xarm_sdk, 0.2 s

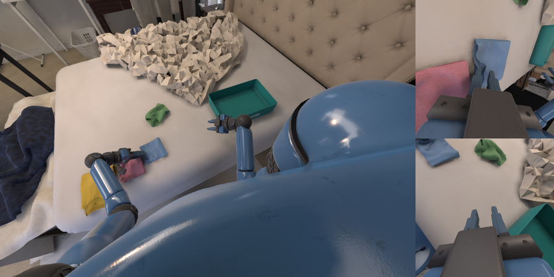R 481 -245 138, 62 44 -65, 77 -49 41, 31. L 543 182 37, 12 -71 -69, -10 -70 70, 16. Base. Camera 88 -29 809, 42 -22 -88, -45 -89 0
right.set_servo_cartesian([481.2, -245.5, 138.2, 147.7, -39.9, 79.5])
right.set_gripper_position(280)
left.set_servo_cartesian([543.5, 182.4, 37.4, 134.7, -9.0, 0.7])
left.set_gripper_position(148)
base.move(0.0, 0.0, 0.0)

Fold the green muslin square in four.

right.set_servo_cartesian([481.0, -245.4, 138.1, 147.7, -39.9, 79.5])
left.set_servo_cartesian([543.5, 193.5, 45.5, 134.7, -8.9, 0.7])
base.move(0.0, -0.1, 0.0)
